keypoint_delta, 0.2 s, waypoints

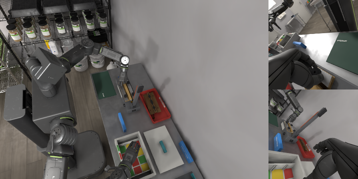R 42 937 267, 17 89 42, 34 -45 83, 81, tips 13 -11 103, 18 89 104, 3 89 105, -11 90 102, -24 88 86. L -35 1044 826, 0 100 0, 14 0 99, 18, tips 21 -25 104, 18 -57 106, 3 -53 105, -8 -36 47, -18 -35 43. Base. Camera 1978, 5 80 59, 100 -7 0

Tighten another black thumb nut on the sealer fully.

R500500500t500500500i500500500m500500500r500500500l500500500 L499499500500501505498501495t499503500i499497500m500497500r500501501l501501501 B500500500
